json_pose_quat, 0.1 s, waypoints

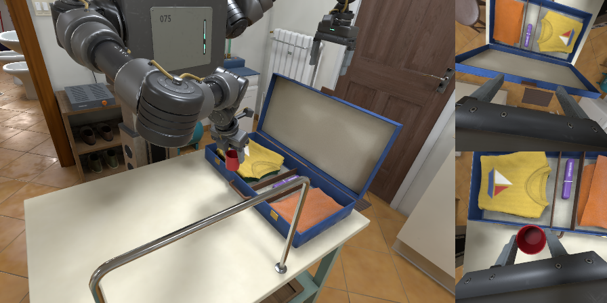R 330 40 146, -5 37 -93, 99 12 0, 53. L 439 325 422, 0 0 -100, -98 21 0, 106. Base. Camera 787 -514 624, -55 63 -54, 72 69 7
{"right": {"position": [0.330, 0.040, 0.146], "rotation": [0.143, -0.652, -0.734, -0.125], "gripper": 0.053}, "left": {"position": [0.439, 0.325, 0.422], "rotation": [0.001, 0.630, -0.777, -0.002], "gripper": 0.106}, "base": [0.000, 0.000, 0.000]}

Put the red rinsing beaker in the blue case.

{"right": {"position": [0.387, 0.068, 0.146], "rotation": [0.137, -0.684, -0.705, -0.131], "gripper": 0.050}, "left": {"position": [0.439, 0.325, 0.423]}}
